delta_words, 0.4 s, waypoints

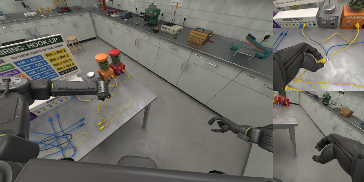R 415 510 171, -37 93 6, 16 0 99, 21, tips 12 23 104, 20 57 105, 5 56 105, -8 33 56, -18 33 51. L -207 543 404, 37 88 30, 92 -32 -21, 8, tips 13 -27 104, 20 -48 105, 8 -49 105, -8 -36 47, -18 -35 42. Base. Head 4 50. Camera 651, 0 77 64, 100 0 0

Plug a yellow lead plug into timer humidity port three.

R right 0 tipaway 0 close 1t500500500m500501500r500500500l500500500 L left 150 down 10 near 20 ccw 26 tipright 13 close 8t504480492i498510496m497510495r500500500l500500500 B500499500
